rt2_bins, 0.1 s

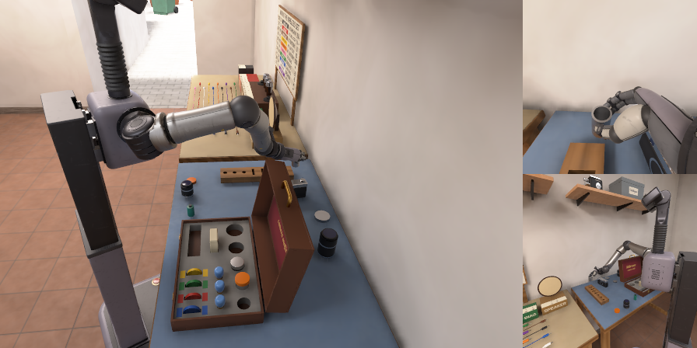R 651 -125 116, 56 45 -70, 68 -73 8, 27, tips 13 21 104, 20 61 105, 5 59 105, -9 36 47. Base. Camera -111 -1015 803, 46 69 -56, 84 -54 4

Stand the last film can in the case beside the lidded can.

0 110 128 130 128 124 129 217 128 128 128 128 128 128 128 128 128 128 128 128 128 128 128
